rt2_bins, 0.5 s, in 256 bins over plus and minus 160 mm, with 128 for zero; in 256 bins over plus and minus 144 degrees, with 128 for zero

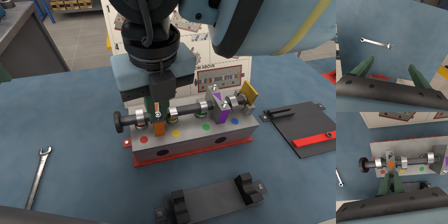R 402 57 988, 0 0 -100, 49 -87 0, 12. L 361 336 1038, -1 1 -100, 94 35 -1, 96. Base. Head 8 51. Camera 212 10 1231, 62 8 -78, 13 -99 0

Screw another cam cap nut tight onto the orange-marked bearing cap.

0 128 127 128 128 128 72 255 128 128 128 128 128 128 33 128 128 128 128 128
